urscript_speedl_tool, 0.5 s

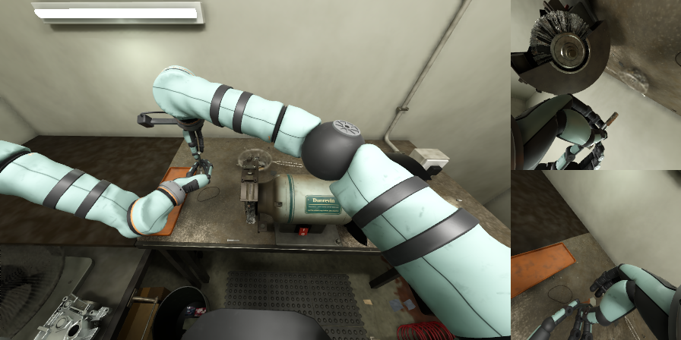R -168 297 393, -1 99 -16, -14 15 98, 28, tips 12 19 104, 18 60 105, 3 60 106. L -166 335 381, -16 3 99, -99 -6 -16, 2, tips 12 -32 105, 17 -47 105, 2 -47 105. Base. Head 2 40. Camera 551, 0 68 73, 100 0 0

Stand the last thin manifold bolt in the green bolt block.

speedl(in_tool([0.000, 0.000, 0.000, 0.00, 0.00, 0.00]), a=5) # right
rq_move(204) # right
set_thumb([0.001, 0.015, 0.000]) # right
set_index([0.000, -0.011, 0.000]) # right
set_middle([0.000, -0.015, -0.001]) # right
speedl(in_tool([0.000, 0.000, 0.000, 0.00, 0.00, 0.00]), a=5) # left
rq_move(255) # left
set_thumb([0.000, 0.000, 0.000]) # left
set_index([0.000, 0.000, 0.000]) # left
set_middle([0.000, 0.000, 0.000]) # left
set_base([0.000, 0.000, 0.000])
set_head([0.00, 0.00])
